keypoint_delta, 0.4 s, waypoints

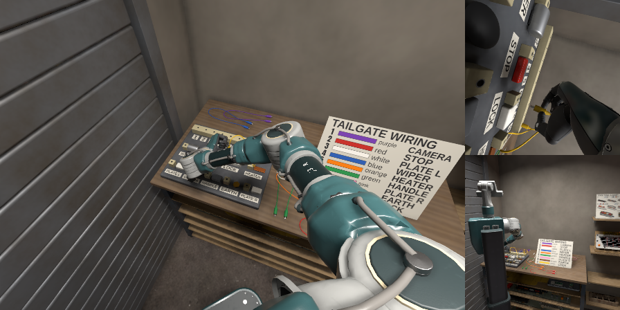R -6 639 534, 85 44 30, -33 0 94, 1, tips 18 35 106, 18 56 108, 7 45 63, -10 43 56, -22 42 51. Base. Head -25 52. Camera 1595, 0 79 61, 100 0 0

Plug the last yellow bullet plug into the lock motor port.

R492533496504486509507485500t501516490i504484488m500499500r500500500l500500500 B500499500 E500500
